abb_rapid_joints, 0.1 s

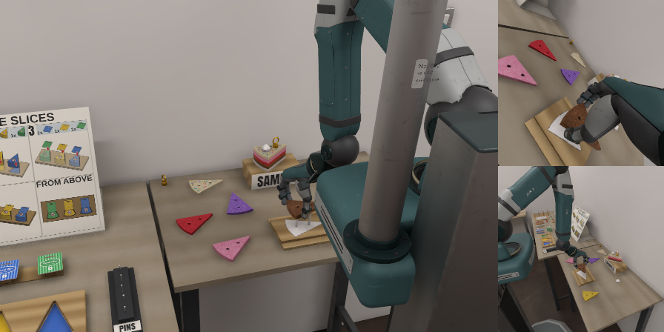R joints -22 50 140 -47 -3, 399 149 79, 1 -3 -100, 92 40 0, 54, tips 15 12 124, 22 80 125, 4 82 125. Torso joints 770. Base. Camera -562 445 785, 84 -16 -51, -17 -98 2
MoveAbsJ [-21.7,49.8,140.5,-47.3,-2.7], vmax, fine, tool0;
g_MoveTo 54.2;
Set_thumb [14.6,11.9,124.0];
Set_index [21.7,79.8,125.0];
Set_middle [3.6,82.3,125.3];
Set_torso [769.8];
Set_base [0.0,0.0,0.0];

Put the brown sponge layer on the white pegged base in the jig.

MoveAbsJ [-21.7,51.0,139.9,-47.9,-2.7], vmax, fine, tool0;
g_MoveTo 39.2;
Set_thumb [15.3,20.5,123.5];
Set_index [21.1,76.0,124.7];
Set_middle [3.8,76.7,124.6];
